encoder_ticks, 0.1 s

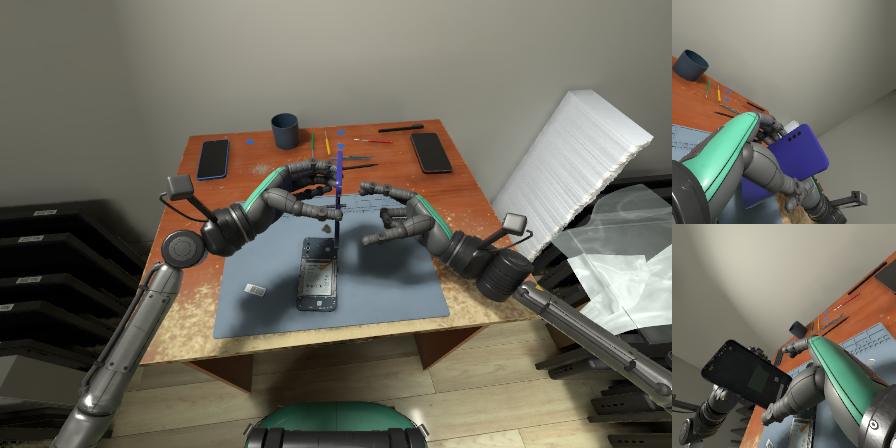R joints 7 51 -31 116 -26 14 156, 445 -53 897, 1 100 0, 100 -1 0, 96, tips 15 -9 124, 24 103 125, 6 102 125, -10 40 66, -21 39 59. L joints 2 21 -14 123 79 -36 35, 447 4 950, -2 -100 -2, -100 2 0, 73, tips 15 2 125, 21 -85 125, 4 -86 125, -13 -86 122, -28 -90 109. Torso joints 217. Base. Head 0 44. Camera 148 0 1258, 60 0 -80, 0 -100 0
2132,2625,1698,3370,1753,2207,3824,96,15,-9,124,24,103,125,6,102,125,-10,40,66,-21,39,59,2071,2288,1892,3444,2950,1641,2443,73,15,2,125,21,-85,125,4,-86,125,-13,-86,122,-28,-90,109,217,0,0,2048,2050,2548

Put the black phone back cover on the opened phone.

2130,2638,1700,3370,1753,2215,3761,75,15,4,124,24,92,125,6,90,125,-10,40,66,-21,39,59,2056,2286,1893,3493,2786,1623,2600,58,14,-11,126,21,-77,125,4,-83,124,-12,-85,122,-28,-90,109,218,0,0,2048,2050,2547
